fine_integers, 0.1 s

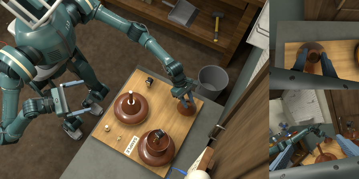R 406 -166 356, 61 79 -7, 78 -61 -14, 110. L 738 169 105, 58 -14 -80, -21 -98 3, 34. Camera 856 -452 1365, -27 37 -89, 82 57 0
40583,-16556,35579,-17550,-7149,-15285,11000,73765,16878,10452,28854,-2868,9512,3429

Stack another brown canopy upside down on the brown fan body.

42529,-15395,35318,-17168,-6380,-14190,11000,71807,15950,13297,27251,-2572,10281,2573
